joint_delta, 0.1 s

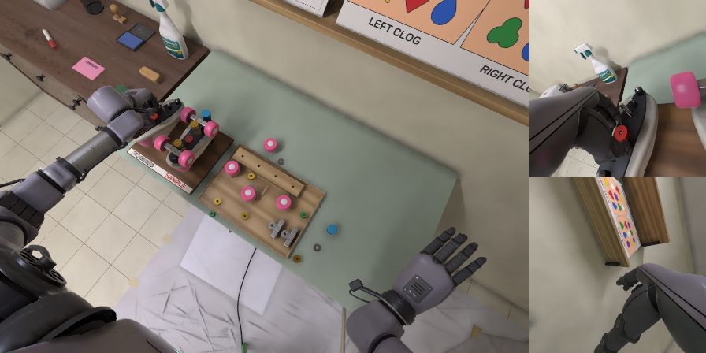R joints -26 0 136 123 21 -151, 444 -255 299, 75 -49 -44, 58 16 80, 96, tips 15 -12 123, 26 105 124, 5 106 125, -16 106 122, -40 102 103. L joints -12 51 91 24 -50 48, 426 611 141, 0 0 -100, -82 -57 0, 32, tips 15 -23 124, 23 -71 125, 5 -71 125, -11 -40 66, -27 -38 60. Torso joints 602. Base. Head 33 69. Camera 207 30 869, 30 20 -93, 54 -84 0

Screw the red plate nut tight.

Ri500500500m500500500r500500500 L515481503454452570501t500500501i500499501m500500500r500500500l500500499 B500500500 E499500
